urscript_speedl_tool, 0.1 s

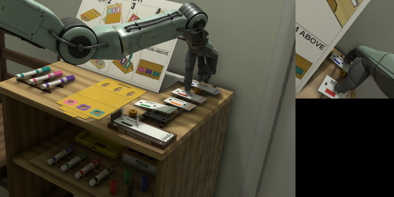R 203 499 1208, 2 100 -4, 55 2 83, 89, tips 20 2 149, 31 111 150, 8 110 150, -14 48 80. Camera 537, 4 43 90, 100 -9 0

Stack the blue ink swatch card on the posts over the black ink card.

speedl(in_tool([0.009, 0.019, 0.005, -0.04, 0.08, 0.04]), a=5)
rq_move(96)
set_thumb([0.000, 0.026, -0.002])
set_index([0.000, -0.036, -0.003])
set_middle([0.000, -0.036, 0.000])
set_ring([0.000, 0.000, 0.000])
